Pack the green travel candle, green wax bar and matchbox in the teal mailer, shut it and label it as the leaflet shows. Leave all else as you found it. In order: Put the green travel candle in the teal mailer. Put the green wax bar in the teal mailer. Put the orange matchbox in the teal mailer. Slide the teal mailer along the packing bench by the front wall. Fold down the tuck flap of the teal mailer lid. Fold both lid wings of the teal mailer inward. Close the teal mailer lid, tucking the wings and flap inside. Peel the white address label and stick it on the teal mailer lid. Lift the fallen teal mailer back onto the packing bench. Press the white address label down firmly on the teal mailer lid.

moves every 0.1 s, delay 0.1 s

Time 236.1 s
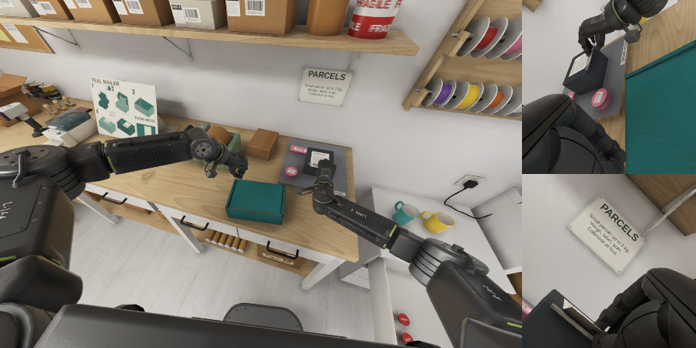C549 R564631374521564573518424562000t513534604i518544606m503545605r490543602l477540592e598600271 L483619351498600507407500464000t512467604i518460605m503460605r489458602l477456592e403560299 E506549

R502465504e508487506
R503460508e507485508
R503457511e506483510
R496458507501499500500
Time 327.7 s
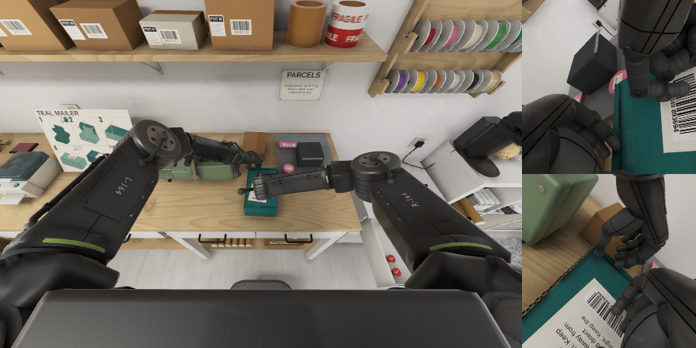C554 R502660345500600503503497600021t513516590i514563591m505536563r492533555l482533550e567581305 L494659371501599516409508458020t513477605i518444605m503445605r489444603l477442592e445565311 E500554

R499511499
R500510499
hold
R500504500
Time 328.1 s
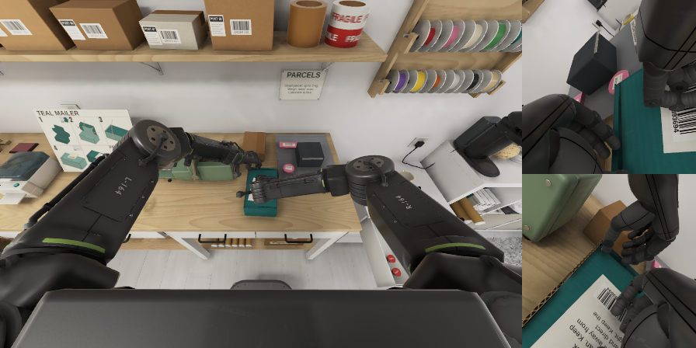C554 R501663345500600504504496600020t513517590i514563591m505536563r492533555l482533550e565583304 L494659371501599516409507458020t513477605i518444605m503445605r489444603l477442592e444565311 E500554

hold
Li499497501
Rt501499502
hold
Rt501498502
Li500498501
R500498501t501498502 L499499500
R500488500 L498488500e494489502
R501477500t501498502 L497478499t500506500i500491501m500494500r500494500l500494500e489480503
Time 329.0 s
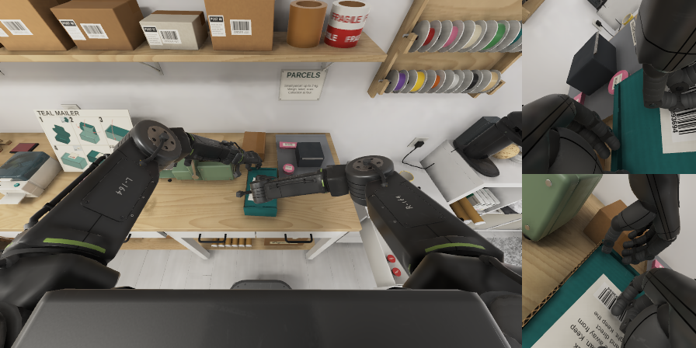C554 R501663345500600504504496600020t513517590i514563591m505536563r492533555l482533550e565584305 L494659371501599516409507458020t513477605i517444605m503445605r489444603l477442592e445565312 E500554

R502468499501499500500 L497468496500499500500t500511500i500487500m500488501r500491500l500489500
R509464496501497500500t498495500i499506500 L491462487500496499500t500516500i500485499m500486500r500486500l500484500
R519461494502494500500t499490504i499511505e530474503 L482460475499494497500t500515500i500488499m500485500r500488500l500486499
R533461493503490500500t499489506i499510506e544469499 L473459465498491495500r500489499
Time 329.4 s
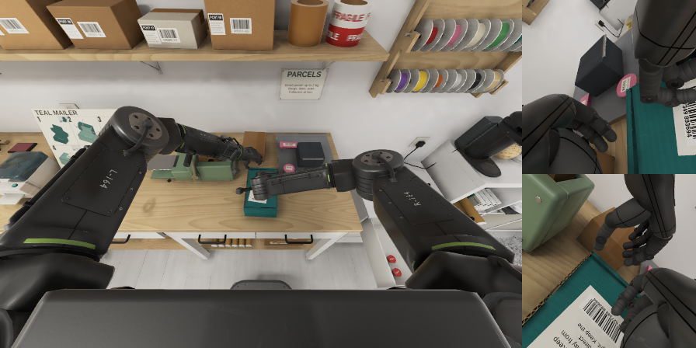C555 R502655343500600504503496600024t514514592i513564591m505536563r492533555l482533550e569579304 L493651369500599516410507457041t513487605i517432606m503434606r489435603l477431592e440557310 E500554

R545461492504486501500i500507506e557465492 L466460458498489494500
R554462491504482501500e568465482 L463459454497487494500
R560462489504481501500e573462473 L461459451497487494500
R562462488504480501500 L462459450497487494500
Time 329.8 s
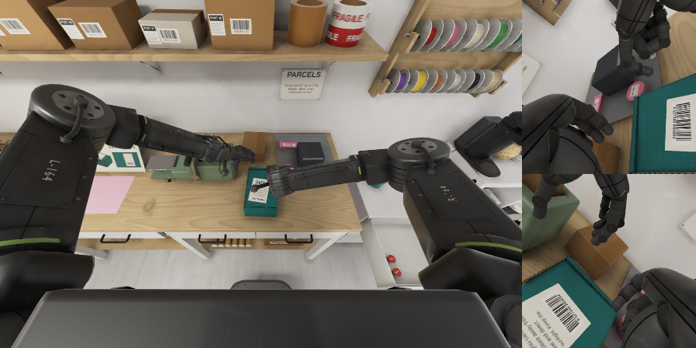C555 R513643342498600508490491599040t513503597i513575598m505536563r492533555l482533550e585569303 L484638358504599515416511447060t513497605i517425605m503425605r489425602l477423591e421546306 E500554

R563462488505480501500 L461460450497487493500
R559464489505481501500 L463463453497488494500
R553467490504483501500 L467467458498489494500
R543473492503486501500e539475458 L474474466498491496500e464493462
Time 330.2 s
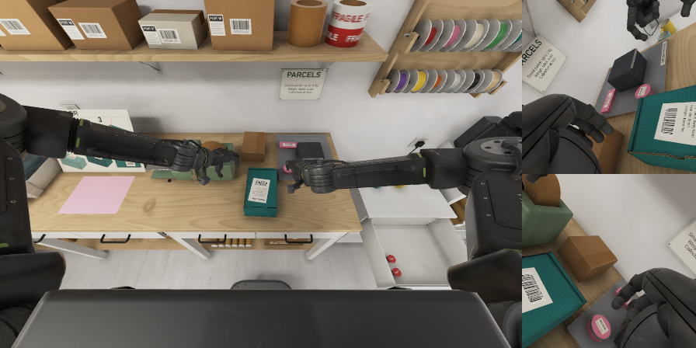C555 R532631339495599513470486594040t513503598i513575599m505536563r492533555l482533550e607558291 L471626344509599514425515435060t513497605i517425605m503424605r489424602l477423591e401538293 E500554

R533480494502489501500e527480467 L480481474498493497500e470499467
R522487496502493500500 L486488483498496498500e479502476
R512493498501496500500 Le489501487
hold
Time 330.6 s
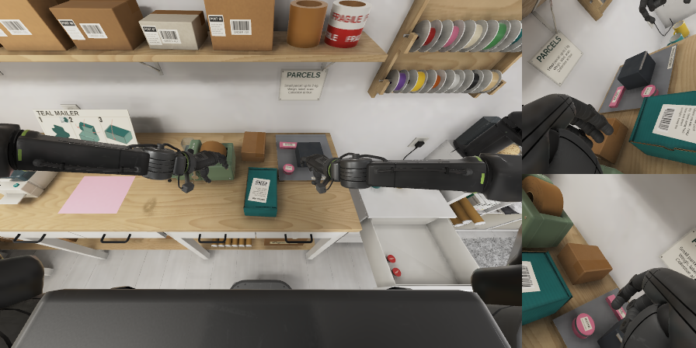C554 R544624338492599515457483589040t513503598i513575599m505536563r492533555l482533550e618552279 L464619335511598513432518429060t513497605i517425605m503424605r489424602l477423591e390537282 E500554

L499499498
hold
hold
R500499498
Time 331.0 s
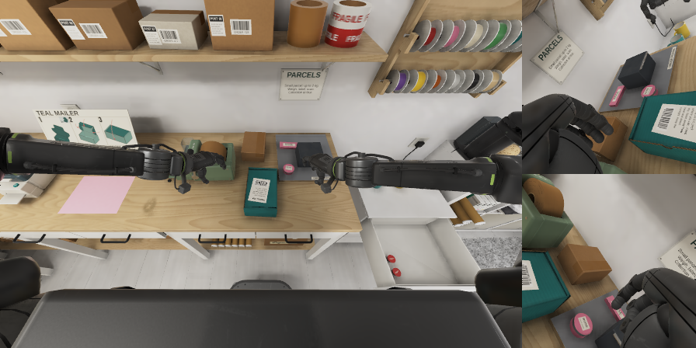C555 R545623338492598516456483588040t513503598i513575599m505536563r492533555l482533550e619551278 L464618334512598513432517429060t513497605i517425605m503424605r489424602l477423591e389537281 E500554

hold
hold
R500499498 L499500498
hold
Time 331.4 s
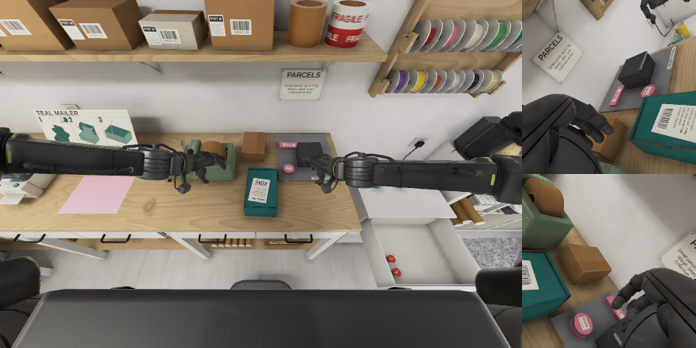C554 R545623338492598516456483588040t513503598i513575599m505536563r492533555l482533550e619551278 L464618334512599512432517429060t513497605i517425605m503424605r489424602l477423591e389537281 E500554

hold
hold
hold
hold
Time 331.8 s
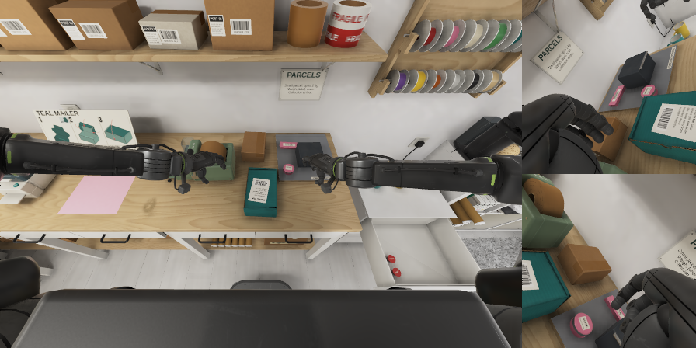C555 R545623337492598516456483588040t513503598i513575599m505536563r492533555l482533550e619551277 L464618334512599512432517429060t513497605i517425605m503424605r489424602l477423591e389537280 E500554

done
